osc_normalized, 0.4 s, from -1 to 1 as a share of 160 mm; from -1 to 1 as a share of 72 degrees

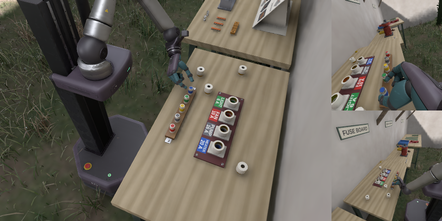R 431 120 73, 78 -21 -59, -26 -96 0, 23, tips 15 21 124, 15 73 126, 7 44 75, -9 40 66, -21 39 59. Base. Camera 618 -614 848, -23 57 -79, 93 37 0

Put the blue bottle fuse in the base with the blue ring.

[-0.004, 0.000, 0.000, -0.002, -0.001, -0.007, 0.53, 0.000, 0.000, 0.000, 0.000, 0.000, 0.000, 0.000, 0.000, 0.000, 0.000, 0.000, 0.000, 0.000, 0.000, 0.000, 0.000, 0.000, 0.000]
